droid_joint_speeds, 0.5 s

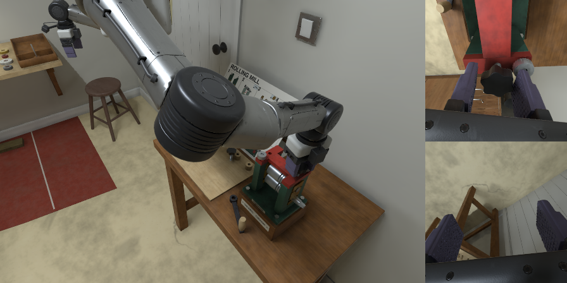R joints 2 30 4 111 32 -112 7, 392 -400 289, 0 0 -100, 0 -100 0, 94. L joints -52 61 -103 93 -71 -71 72, -399 405 270, 0 0 -100, -96 -27 0, 45. Torso joints 596. Base. Camera -116 827 767, -9 -73 -67, -99 11 0

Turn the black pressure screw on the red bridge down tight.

[0.00, 0.00, 0.00, 0.00, 0.00, 0.00, 0.00, 0.00, 0.00, 0.00, 0.00, 0.01, 0.01, 0.00, -0.01, 0.72, 0.000, 0.000, 0.000, 0.000]
